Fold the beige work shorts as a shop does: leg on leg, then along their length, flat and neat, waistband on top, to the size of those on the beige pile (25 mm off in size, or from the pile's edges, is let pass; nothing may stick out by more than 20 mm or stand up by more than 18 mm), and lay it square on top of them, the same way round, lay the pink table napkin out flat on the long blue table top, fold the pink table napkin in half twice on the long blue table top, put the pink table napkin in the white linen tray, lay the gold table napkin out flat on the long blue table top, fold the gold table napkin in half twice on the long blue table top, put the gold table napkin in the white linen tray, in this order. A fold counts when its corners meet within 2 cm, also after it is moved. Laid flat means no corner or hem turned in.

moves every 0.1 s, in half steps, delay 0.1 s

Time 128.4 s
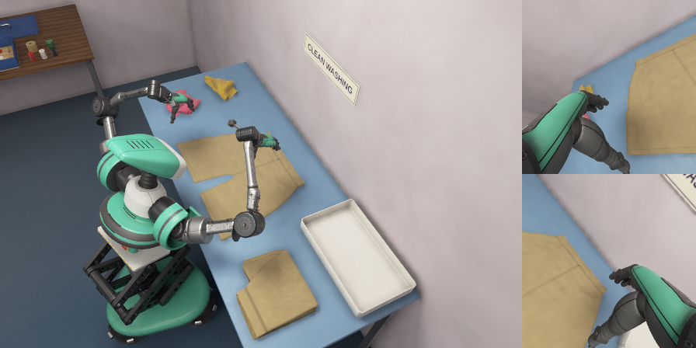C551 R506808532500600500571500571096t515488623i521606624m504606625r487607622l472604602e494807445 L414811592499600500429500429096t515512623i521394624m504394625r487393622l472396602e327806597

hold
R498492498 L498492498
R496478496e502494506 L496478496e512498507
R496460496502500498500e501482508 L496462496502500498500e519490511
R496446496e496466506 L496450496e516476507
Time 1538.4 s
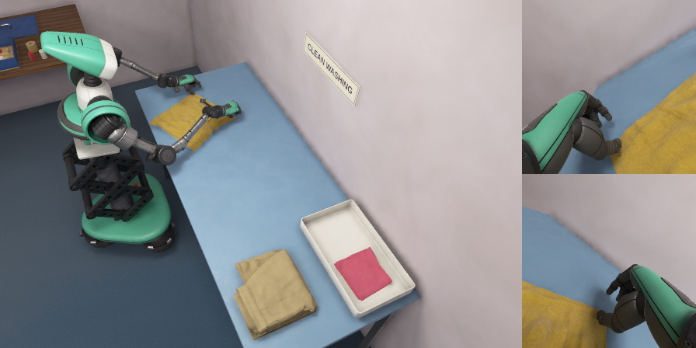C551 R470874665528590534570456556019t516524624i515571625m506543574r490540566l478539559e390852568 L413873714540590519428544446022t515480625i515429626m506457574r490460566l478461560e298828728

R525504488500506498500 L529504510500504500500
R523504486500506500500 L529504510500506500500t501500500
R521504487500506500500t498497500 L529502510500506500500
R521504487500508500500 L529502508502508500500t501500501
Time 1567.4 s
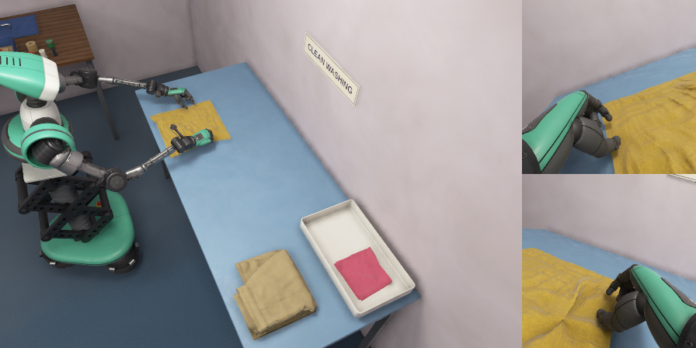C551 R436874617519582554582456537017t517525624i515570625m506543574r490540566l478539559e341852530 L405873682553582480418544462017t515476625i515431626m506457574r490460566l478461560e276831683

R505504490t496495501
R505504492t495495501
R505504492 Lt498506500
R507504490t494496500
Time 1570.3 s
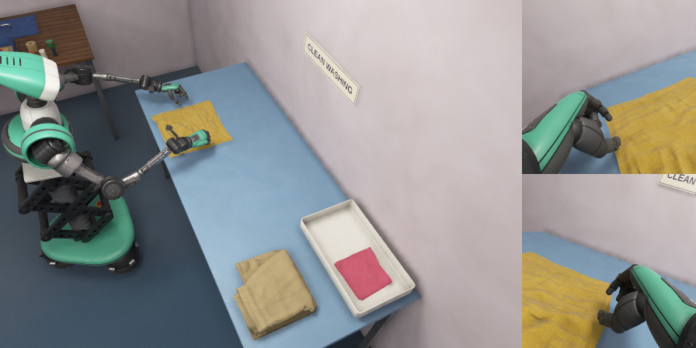C551 R432863605518583553582457538018t515524624i515570625m506543574r490540566l478539559e340853519 L396864679552583479418542462018t515476625i515431626m506457574r490460566l478461560e268829688

R446478473 L449478481
R444484474498498502500 L447482481498500502500e453484517
R444490474498498502500 L444490478
R444494474 L442492478500502502500
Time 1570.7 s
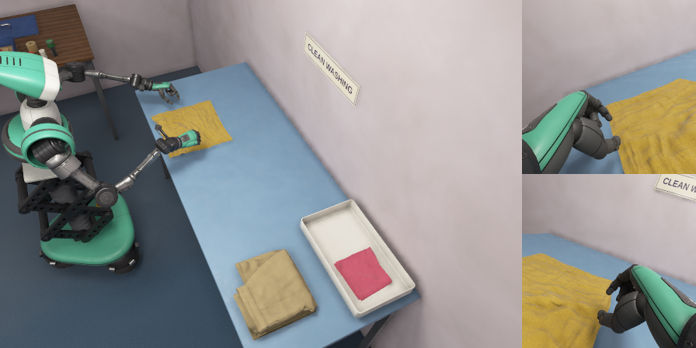C551 R420859600517583552582459539018t515524624i515570625m506543574r490540566l478539559e334856511 L385859675551583479417541461017t515476624i515431626m506457574r490460566l478461560e258828692

R442498474498500504500 L442498476498502504500
R442496474 L442496476
R442498474 L442498476
R442498474 L442498476500500502500
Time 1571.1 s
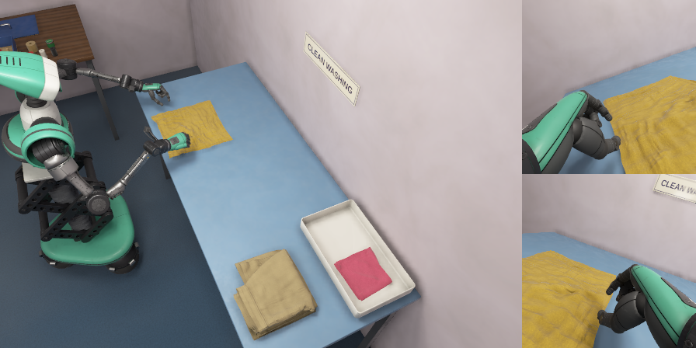C551 R408858594516584552583460539018t515524624i515570625m506543574r490540566l478539559e327859503 L373859670550584478417539461017t515476624i515431626m506457574r490460566l478461560e247825694

R442498474498500502500 L442498476
R446498475498500504500 L444498476498500502500
R453498479 L450498477498502502500
R459500483 L459500481
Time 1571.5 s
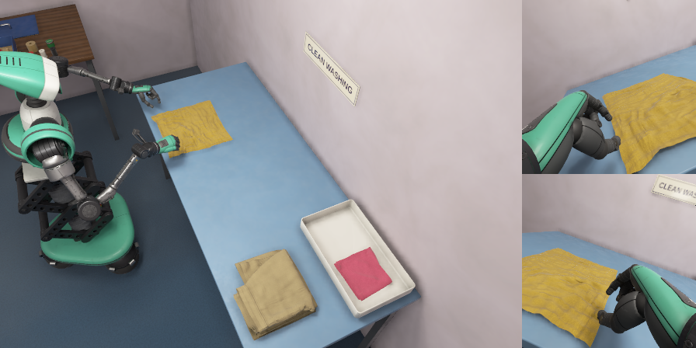C551 R396858589515584551584462539018t515524624i515570625m506543574r490540566l478539559e319860496 L361858665549584478416538461017t515476624i515431626m506457574r490460566l478461560e237822695

R469500486 L469500486
R479502491 L479500491
hold
L498500500500500502500
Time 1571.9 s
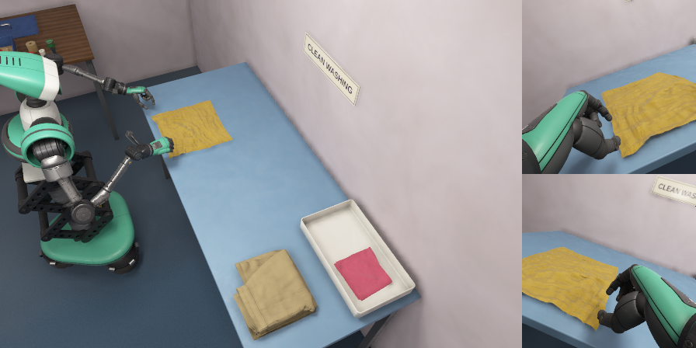C551 R390858586514585551584462539018t515524624i515570625m506543574r490540566l478539559e314860492 L355858662549584477416538461017t515476624i515431626m506457574r490460566l478461560e232819695

L500500500
hold
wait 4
R500498498
hold
